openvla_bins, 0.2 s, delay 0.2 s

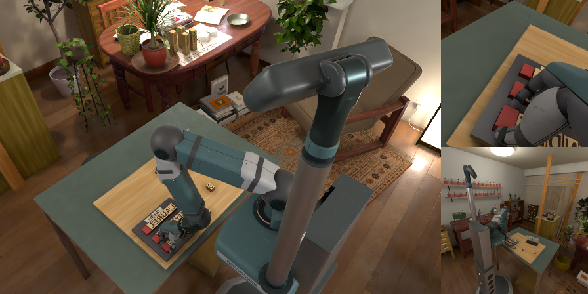R -207 378 1306, -21 87 45, -75 -44 50, 19, tips 15 22 125, 15 68 125, 7 44 68. Base. Camera 1247, 3 -69 -72

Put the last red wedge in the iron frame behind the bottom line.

128 129 128 129 127 128 9 128 128 128 128 128 128 128 128 128 128 128 128
